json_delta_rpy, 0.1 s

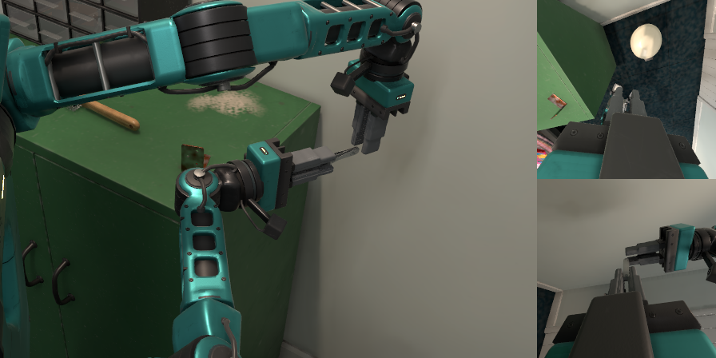R 524 238 140, 97 24 0, 0 0 100, 12. L 601 262 153, 0 0 -100, 30 -95 0, 16. Camera 189 -490 723, 26 74 -62, 96 -26 9

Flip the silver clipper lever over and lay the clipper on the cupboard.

{"right": {"grip": 0.00}, "left": {"position": {"x": -0.1, "y": 0.3, "z": -0.5}, "rotation": {"roll": 0.0, "pitch": 0.2, "yaw": -0.2}}}
